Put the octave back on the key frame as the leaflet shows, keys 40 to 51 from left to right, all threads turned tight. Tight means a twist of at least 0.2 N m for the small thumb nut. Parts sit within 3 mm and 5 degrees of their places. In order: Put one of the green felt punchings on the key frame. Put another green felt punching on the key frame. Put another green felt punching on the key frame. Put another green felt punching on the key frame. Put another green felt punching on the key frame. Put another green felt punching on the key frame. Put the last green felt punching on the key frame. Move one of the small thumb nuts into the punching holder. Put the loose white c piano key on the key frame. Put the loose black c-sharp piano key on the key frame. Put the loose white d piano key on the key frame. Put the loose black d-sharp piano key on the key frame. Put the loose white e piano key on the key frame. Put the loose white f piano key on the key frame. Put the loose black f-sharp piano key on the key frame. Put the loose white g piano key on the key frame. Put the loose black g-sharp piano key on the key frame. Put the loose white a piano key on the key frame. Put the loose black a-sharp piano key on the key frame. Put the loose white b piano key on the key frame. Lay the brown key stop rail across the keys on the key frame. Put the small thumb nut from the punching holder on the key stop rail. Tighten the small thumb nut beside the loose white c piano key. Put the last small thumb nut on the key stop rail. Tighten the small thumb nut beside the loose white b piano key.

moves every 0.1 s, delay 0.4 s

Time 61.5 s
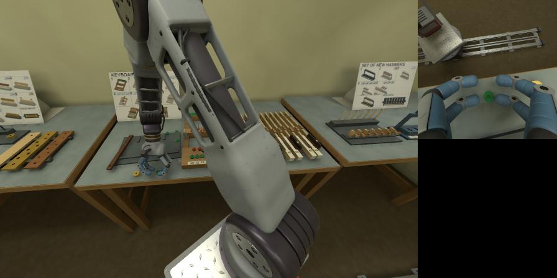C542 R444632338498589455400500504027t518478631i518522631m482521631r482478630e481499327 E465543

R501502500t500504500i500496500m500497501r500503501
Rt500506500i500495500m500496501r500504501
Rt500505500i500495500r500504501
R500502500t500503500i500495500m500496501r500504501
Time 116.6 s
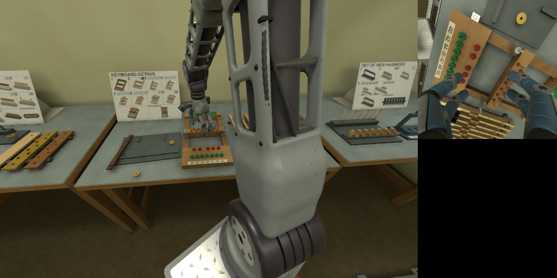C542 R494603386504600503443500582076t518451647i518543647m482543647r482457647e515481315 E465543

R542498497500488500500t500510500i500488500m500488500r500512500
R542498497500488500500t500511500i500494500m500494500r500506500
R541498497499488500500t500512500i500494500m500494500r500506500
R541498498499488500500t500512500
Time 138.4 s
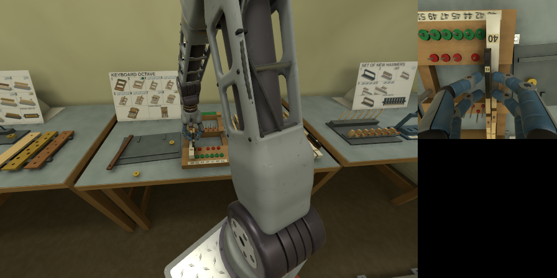C542 R482616383500600500400500491016t519484647i518516646m482516647r482484646e508486323 E465543

R548496514
R556502516
R559502517
R559503518
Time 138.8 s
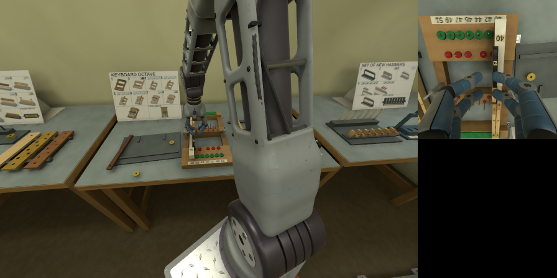C542 R488607385500600500400500490016t519484647i518516646m482516647r482484646e512483319 E465543

R559503517500499500500
R559503517
R559503517
R559504517
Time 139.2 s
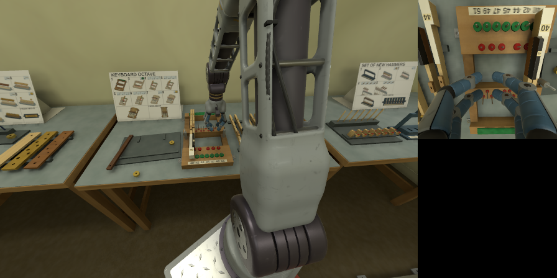C542 R512607392499600500400499491016t519484647i518516646m482516647r482484646e521483321 E465543

R559503517
R559503518
R559503518500500499500
R559503517
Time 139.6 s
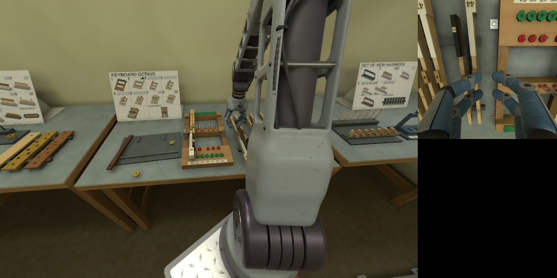C542 R537609399499600500401499490016t519484647i518516646m482516647r482484646e532485327 E465543

R559503517
R559504518
R559504517
R559503517
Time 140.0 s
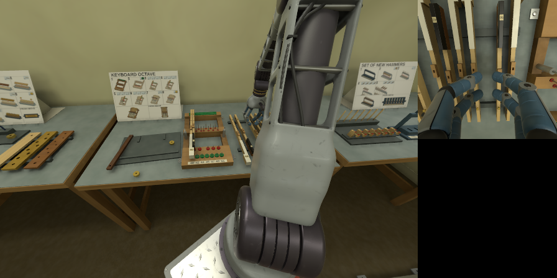C542 R562610407499600500401499490016t519484647i518516646m482516647r482484646e544490333 E465543

R559503518
R559504518
R559504517500499499500
R556503516
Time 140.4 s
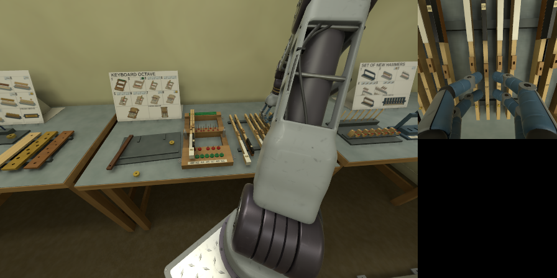C542 R588611414499600500401499489016t519484647i518516646m482516647r482484646e556498339 E465543

R551504515
R539511511
R525518507
R512518504
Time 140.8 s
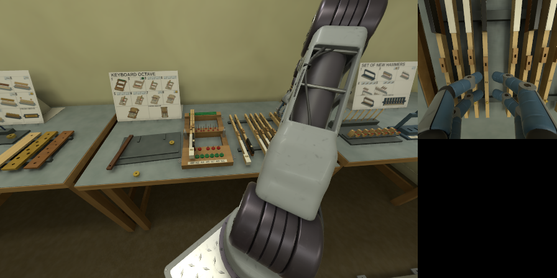C542 R613612421500600499401500489016t519484647i518516646m482516647r482484646e570511346 E465543

R504514502
R500508500
hold
R500500500
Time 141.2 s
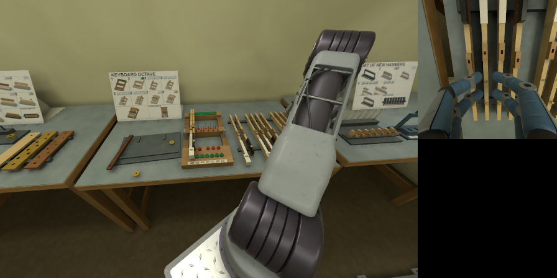C542 R627617425500600499401500489016t519484647i518516646m482516647r482484646e580524350 E465543

hold
hold
R500504501501500500500
R500508502
R499512502501500501500
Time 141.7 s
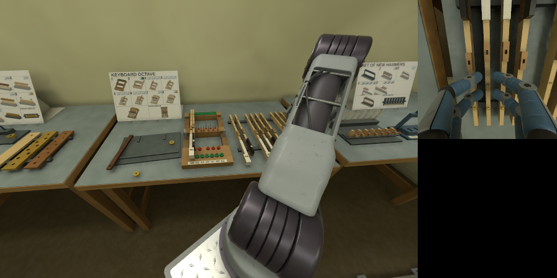C542 R628620426500600500401500489016t519484647i518516646m482516647r482484646e580526351 E465543

R499514501t500502500m500498500r500501500
R500512500501500500500t500506500i500496501m500495500r500505500
R500509500
R500504500i500496500m500495500r500505500
Rt500504498i500495498m500495498r500505498
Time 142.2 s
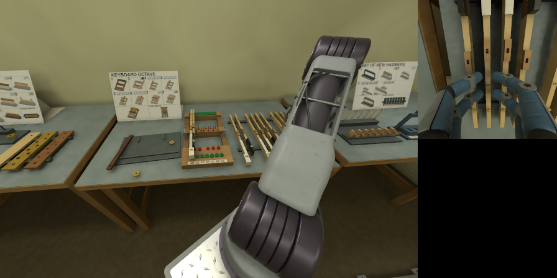C542 R628623427500600501401500489016t519484647i518516646m482516647r482484646e581527352 E465543

Rt500512495i500485493m500484493r500515493
Rt500517491i500477488m500476487r500523488
Rt500515493i500479490m500478489r500520490
Ri500480491m500480490r500519491
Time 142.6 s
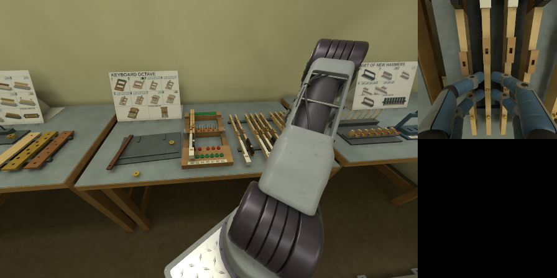C542 R628627427500600502401500489009t519488647i518513647m482513647r482488647e581529352 E465543

Ri500480490m500480490
hold
R500499500
R500492500
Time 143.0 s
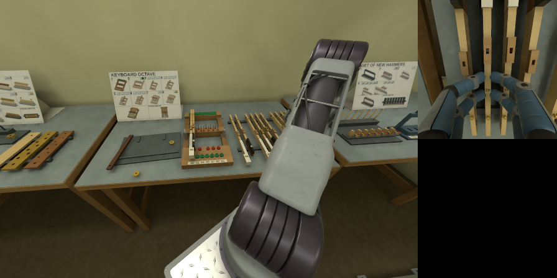C542 R628627427500600502401500489005t519490646i518512646m482511646r482490646e581529352 E465543

R500483500
R500470500
R500461500
R498455500
R492457500
R479462500
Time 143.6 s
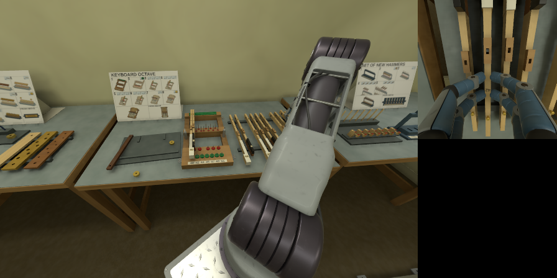C542 R628624427500600502401500489005t519490646i518512646m482511646r482490646e581527352 E465543

R466471499
R455483498
R449495497
R445501498
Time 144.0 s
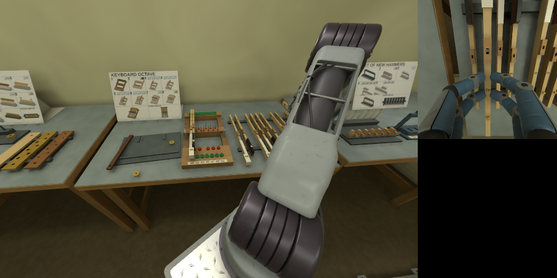C542 R625604426500600502401500489005t519490646i518512646m482511646r482490646e576517347 E465543

R444502498
R444503498
R444503497
R444503497
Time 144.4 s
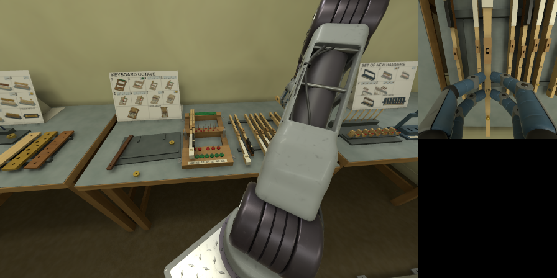C542 R608599426500600502401500489005t519490646i518512646m482511646r482490646e568508345 E465543

R445503497
R445503498
R445503498499501500500
R444503498
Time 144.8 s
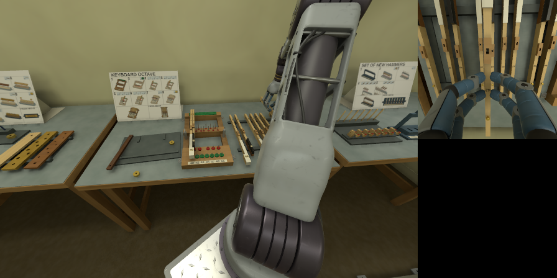C542 R585600425500600502401500489005t519490646i518512646m482511646r482490646e555501342 E465543

R444503497
R445503497
R445503497
R445503498
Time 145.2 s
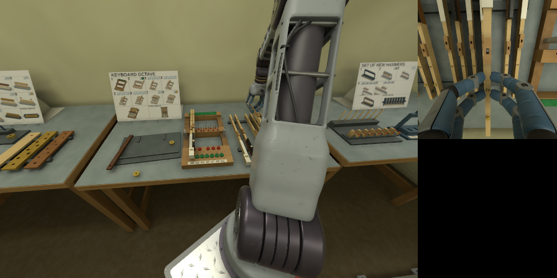C542 R561602424500600502401500489005t519490646i518512646m482511646r482490646e544497341 E465543

R445503498
R445503498
R444503497
R444503497
